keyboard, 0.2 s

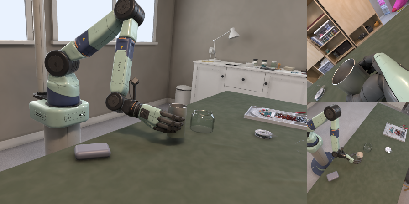R 105 303 918, 94 23 25, 27 -4 -96, 60, tips 15 9 125, 21 84 125, 4 84 125, -12 84 122, -27 80 109. Camera 398, 2 26 97, 100 -6 0

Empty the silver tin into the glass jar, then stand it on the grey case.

> d31 r16 w12 k4 q4 j1 x15
